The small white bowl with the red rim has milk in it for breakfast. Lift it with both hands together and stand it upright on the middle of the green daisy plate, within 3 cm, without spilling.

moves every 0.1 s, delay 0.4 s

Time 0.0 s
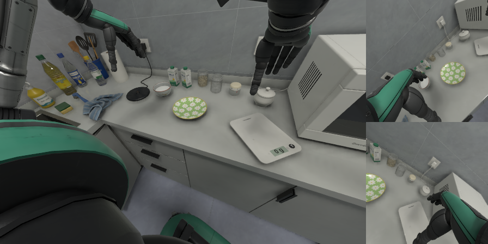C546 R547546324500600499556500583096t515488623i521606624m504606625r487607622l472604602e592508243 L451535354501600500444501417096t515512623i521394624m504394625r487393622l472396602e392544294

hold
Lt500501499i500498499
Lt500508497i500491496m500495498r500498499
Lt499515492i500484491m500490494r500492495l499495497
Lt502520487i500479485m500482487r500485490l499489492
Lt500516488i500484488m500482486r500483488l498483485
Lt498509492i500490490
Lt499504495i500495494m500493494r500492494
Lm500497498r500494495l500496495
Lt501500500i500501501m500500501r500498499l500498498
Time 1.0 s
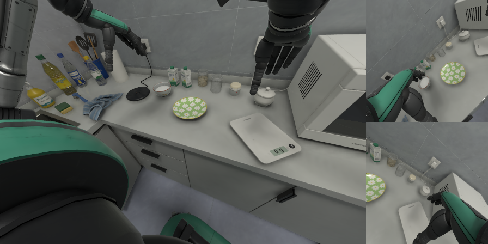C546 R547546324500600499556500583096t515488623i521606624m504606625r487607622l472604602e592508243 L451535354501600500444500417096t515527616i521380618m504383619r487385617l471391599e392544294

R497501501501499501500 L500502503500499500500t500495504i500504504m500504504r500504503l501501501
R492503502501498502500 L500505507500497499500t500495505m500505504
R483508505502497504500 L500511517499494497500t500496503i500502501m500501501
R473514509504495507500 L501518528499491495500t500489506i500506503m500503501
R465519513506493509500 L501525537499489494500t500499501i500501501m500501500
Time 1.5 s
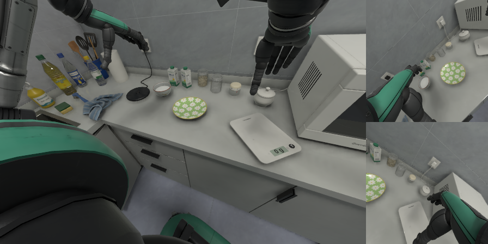C546 R547546324500600499556500583096t515488623i521606624m504606625r487607622l472604602e592508243 L451535354501600500444500417096t515536607i521371607m504370609r487370606l470378588e392544294

R460521515507492511500 L502529542499487493500t500494503i500505503m500504501
R457522515507492512500 L502530545499486493500t500488506i500508504m500505502
R456523515507492512500 L502531545499486493500t500502499i500499500m500499500
R456524515507492511500 L502531545499486493500t500499501i500500501m500499500
R457525515507492511500 L502532544499486493500t500511494i500494497m500498500
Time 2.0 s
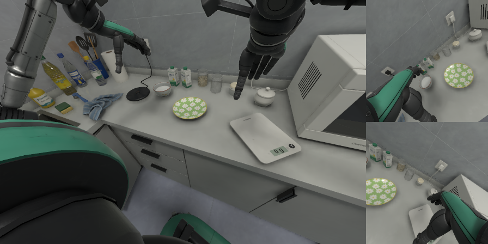C546 R536551328491600504550501587096t515488623i521606624m504606625r487607622l472604602e590513246 L452542365507600499454502411096t515526614i521378612m504375612r487375609l471380589e392544294

R457525515507493511500 L502533544499486493500t500507496
R457525515507493511500 L502534544499487493500
R457526516507493510500 L502534543500487493500
R458527516507493510500 L502534543500487493500
R459528515506493510500 L503535542500488494500e525482523
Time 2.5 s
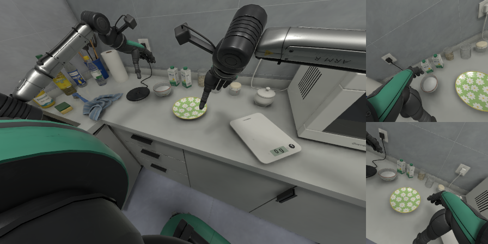C546 R513564336471595513537499593096t515488623i521606624m504606625r487607622l472604602e585523253 L453557388519598498478503403096t515525615i521379614m504376613r487375609l471380589e395539298

R460530515506494509500 L503536541499488494500
R463530514506495508500e475534508 L504537536499489495500
R468530512505496507500e476539505 L504535531500491495500
R477525509504497505500e481532502 L504530521501494497500
R486519505502498503500 L503521512501496498500e517502510
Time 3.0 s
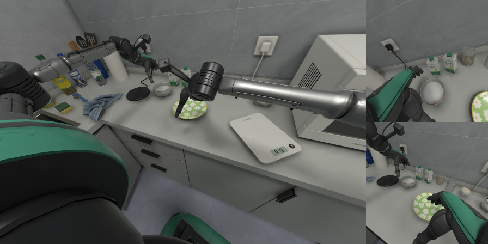C546 R488579345451585518524494597096t515488623i521606624m504606625r487607622l472604602e572539261 L455577413531595502502501400096t515531612i521376612m504376613r487375609l471380589e408527311

R494510502 L502510505
R499504500 L501504501
L500501499500499500500
hold
hold
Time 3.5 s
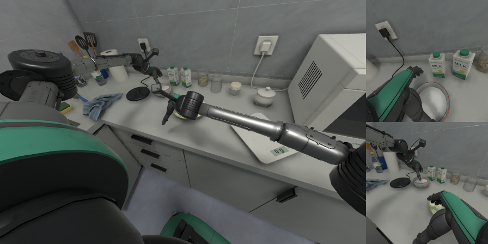C546 R475591349442579519518490598096t515488623i521606624m504606625r487607622l472604602e564551262 L457591424537593505514500401096t515531612i521376612m504376613r487375609l471380589e419527318

L500500500
L501503497
L502508494
L501515494
L500519495t500497502i500503502m500502502r500502502l501502502
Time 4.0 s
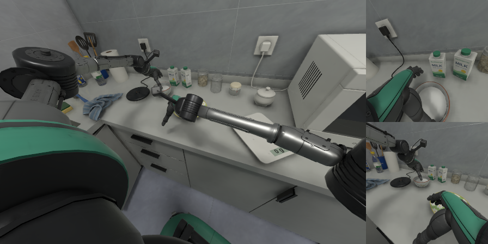C546 R475592350442579519518490598096t515488623i521606624m504606625r487607622l472604602e564551262 L457592425537593505515500401096t515531612i521376612m504376613r487375609l471380589e419527319

L500517497t500493505i500508506m500508506r500508506l501507506
L501511499t500488507i500512508m500511508r500512508l501510509
L501505500i500512508m500512508r500512508l500510508e504499502
L500502499t500494503i500512507m500512506r500511507l500510508e503496501
Lt500504498i500502501m500499499r500504502l500503502
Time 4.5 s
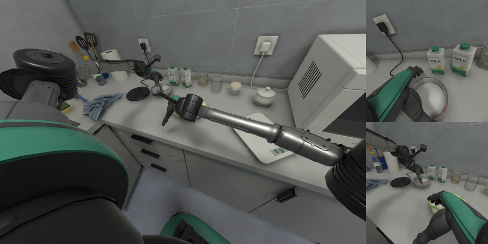C546 R475591350442579519519490598096t515488623i521606624m504606625r487607622l472604602e564551262 L457597423537593505515500401096t515530612i521376612m504376614r487376610l471380589e418528318

Lt500504497i500501499m500496497
Li499500498
Lt500496502i499504502m500503502r500502502l500502502
Lt500496502r500504502l500504503
Li500504502
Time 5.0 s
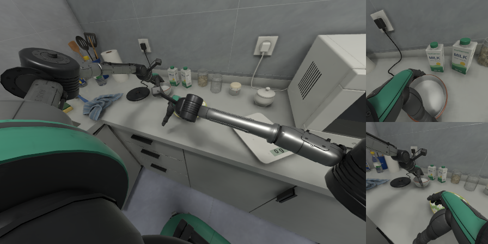C546 R475592350442579519519490598096t515488623i521606624m504606625r487607622l472604602e564551263 L457600423537593506515500401096t515521618i522387621m504392623r487392621l472394601e419528319

Lt500498501i500504502m500502501
L500500498t500498501i500504502m500502501r500502500l500501501
L499500494500501500500t500497501i500504502
L498501487500502500500i500505502m500502501r500502500l500501501
L497501481499503500500t501498501
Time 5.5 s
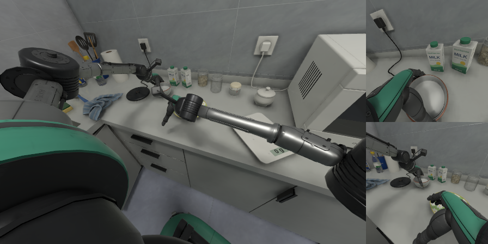C546 R475591350442579519519490598096t515488623i521606624m504606625r487607622l472604602e564551262 L457601422537593506515500401096t515521618i521389621m504391623r487394622l472396602e419528319

L496501473499503500500
R500499500 L495501467499504500500
R500498500 L496501463499505500500
L497502461499505500500
R499498499 L499502460499505500500
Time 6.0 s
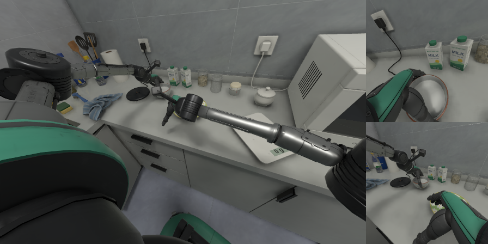C546 R475591350442579519519490598096t515488623i521606624m504606625r487607622l472604602e564551262 L457601418537593505512501401096t515520618i522389622m504393625r488397622l472398604e415527316

L500502460499505499500e471552465
R500498499 L501502461499505500500e479551465
R500498499 L500502461499505500500e485542466
R500498499 L500501461499505500500
R500498500 L500501461499505500500
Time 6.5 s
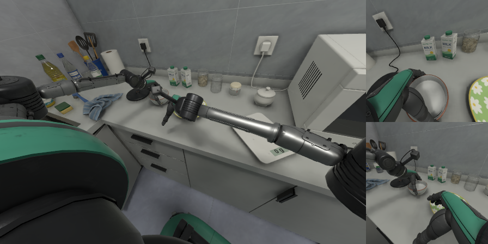C546 R475591350442579519519490598096t515488623i521606624m504606625r487607622l472604602e564551262 L455601400537593502505501400096t515520618i522389622m504393625r488397622l472399604e398536302

R500498500 L501501461499505500500
R500498499 L502501461499505500500
R500498499 L503502461499505500500
L504502462499505500500i498506502
R500498500 L504502464499505500500
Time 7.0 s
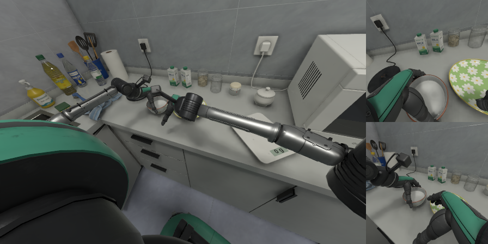C546 R474590349442579519518490598096t515488623i521606624m504606625r487607622l472604602e564551262 L456601380537593499496501400096t516520618i522389622m504394625r488397622l472399604e390558285

L504502467499505500500
L503502472499504500500
L503501478499503500500
L502501485e498497491
L502502490499502501500t498499501i500504502e498496496
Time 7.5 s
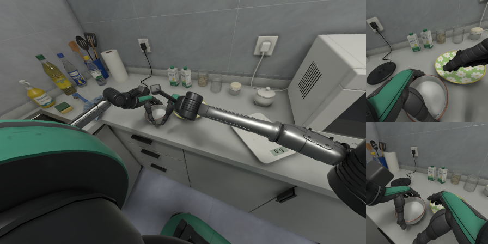C546 R474590349442579519519490598096t515488623i521606624m504606625r487607622l472604602e564550263 L458601361538593497488501401096t515520618i521390622m504394625r488397622l472399604e388566269

Lt500499500i500502501l500499500
Lt501500500i500501500
L499502499499500500500t498501499i500500499m500498499r500498500
L499501499t500502499i500499499m500497499r500497500l500498499
Lt502503498i500498499m500497498r500497500l500498499
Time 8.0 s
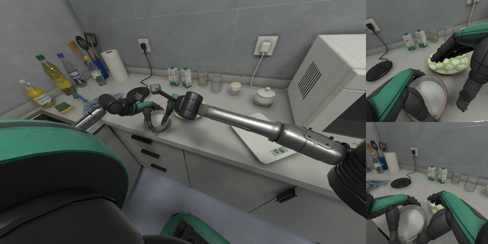C546 R474589349442579519519490598096t515488623i521606624m504606625r487607622l472604602e564550263 L459601352537593495484501401096t515520618i520389622m504394625r488397622l472399604e387567262

Lt503505497i499495496m500494496r500494498l500495497
Lt501510494i500489491m500488492r500485491l500487491
Lt503506497i500491493m500487492r500488492l499484487
Lt500503498r500492494
Li500499500r500494496
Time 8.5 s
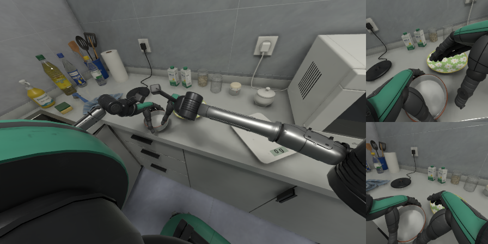C546 R474590349442579519519490598096t515488623i521606624m504606625r487607622l472604602e564550263 L459602351537593494483500401096t516523617i521386620m504391623r487393621l472397603e387567261

Lt501500500i500501501
hold
Lt496499499
Lt497499500
hold
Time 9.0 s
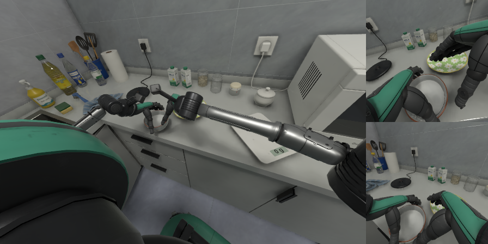C546 R474590349442579519519490598096t515488623i521606624m504606625r487607622l472604602e564550263 L459602351537593494483500401096t517531614i521376612m504377614r487379613l471381590e387567261

hold
R499504499500501500500 L496499500500500498500t500498501i500501501m500501501r500501501l501501501
R498510498499502499500 L492499501499501497500t500495503i500503502m500502501r500506504l501505505
R496519497498504498500 L486499502499501495500i500505504m500505504
R493525497497504498500e487517499 L483499503499502494500t500491506i500510507m500510507r500509506l500509507
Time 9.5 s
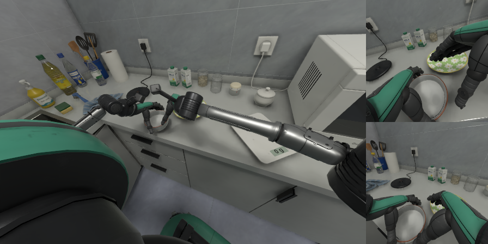C546 R474590349442579519519490598096t515488623i521606624m504606625r487607622l472604602e564550263 L459602351537593494483500401096t515530613i521377613m504377614r487376611l471380590e387567261

R489525499498503499500e483523498 L483499503498502493500t500491505i500512508m500512508r500512507l500511509
R487520502t500502501i500498501m500498500r500498500l500499501e482518499 L485499503498501494500i500513507m500513507r500512506l500511508
R489512503t500504501m500499500e485509500 L489498502499501496500t500495502i500514505m500513504r500512504l501510506
R491506502t500501501m500498500 L492499501500501497500t500495503i500501500m500512502r500510501l501509505
R495502501t500505501i500494501m500493500r500494500l500496502 Lt500495503m500511500r500512500
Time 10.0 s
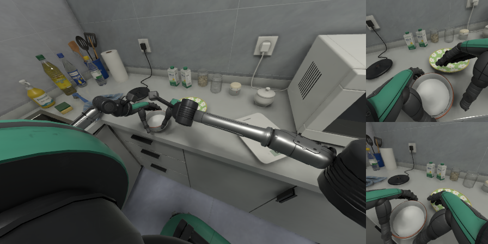C546 R473597348444581520523492597096t515488623i521606624m504606625r487607622l472604602e561554262 L454601352543590492481500402096t515524617i521383617m504382619r487383615l472386595e388569258

R497501500t500506501i500489501m500488500r500489500l500493504 Lt500491503i500494498m500512500r500512500
Rt501500500i500488500m500488500r500488500 Lt500488502m500505500r500505500l500505502
Rt500503501i500501500m500502500r500496500 Lt500493501m500505500r500504500l500503501
Rt500509503i500501501m500505500 Lt501499501i500506503r500498500
Rt499511502i500500501m500504500 Lt501497502i500508504m500506500
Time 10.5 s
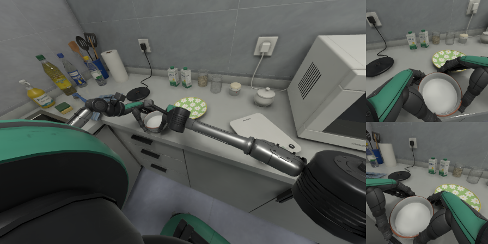C546 R468603349445581520523492597096t515490624i521602625m504603625r488603622l472602603e555559262 L450601353549587490479500402096t515514622i521393623m504402625r488402621l472402606e388570256

Rt501507502i500496501m500499500 Lt501495502m500504500
R500500500t502504501i500494501l500499500 Lt500491502i500506502r500501500l500501501
Rt503504501 Lt500491502i500505502r500501500
Rt502506501
Ri500497501 Lt501492502
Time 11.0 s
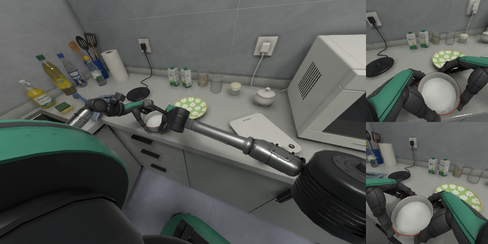C546 R468603349445581520524492597088t513496625i521600626m504598625r488595622l472596607e554559262 L450601353549587490480501402094t515510624i521392623m504409625r487407622l473406607e388570256

Rr500499500
Ri500496500m500499500l500500501
hold
Rt502506501
R499498500t502507501m500499500r500499500l500499501 L500499500
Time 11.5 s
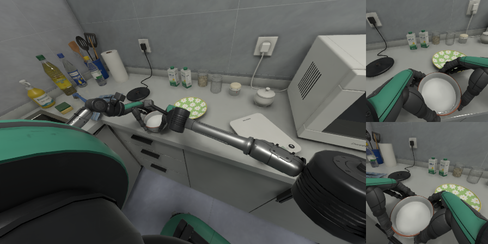C546 R468603349445581520524492597087t514495625i520598626m504597625r488595622l472595607e555559262 L450601353549587490479501402092t514509624i521393624m504410625r488408622l473407608e388570256

R499495500i501496501 L500495500
R499489500t502507501m500499500r500498500 L500489500
R500481500i501495501m500499500l500499500 L501481500
R500477500 L501478499
R500479499 L501480499t502492502i499505502
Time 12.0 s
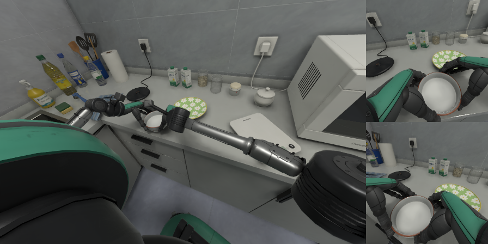C546 R468603349445581520524493597086t514496625i520597625m504596625r488593622l472595607e555559262 L449601353549587490479500402092t514509624i521393624m504410625r488408622l473407608e388570256

R500486499 L500486499
R500492500 L500493500
hold
L500499500
hold
